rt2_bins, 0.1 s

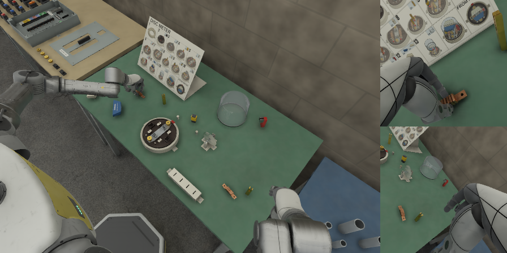R 525 -438 312, 0 0 -100, 87 50 0, 54, tips 11 2 134, 16 99 135, 7 47 80, -11 43 71. L 677 442 20, 0 1 -100, -100 -8 0, 4, tips 16 -35 134, 17 -63 135, 7 -47 79, -11 -43 70. Base. Camera 230 -372 1044, 39 36 -84, 68 -73 1

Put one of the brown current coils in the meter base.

0 128 128 128 128 128 128 121 128 128 128 128 128 128 128 128 128 128 128 128 128 128 133 128 128 128 255 128 128 128 128 128 128 128 128 128 128 128 127 128 128 128
